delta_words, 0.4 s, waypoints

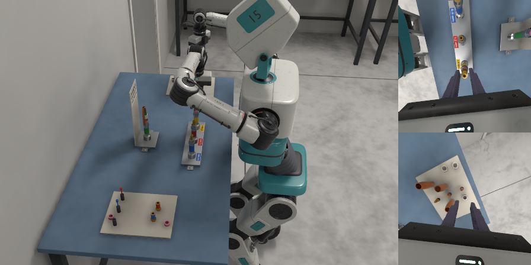R 12 1048 1923, 0 100 0, 60 0 80, 36. L -3 1027 1489, 0 100 0, -100 0 3, 28. Base. Camera 2008, 1 62 78, 100 -1 0

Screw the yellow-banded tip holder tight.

R up 1 L down 2 ccw 49 B500500500
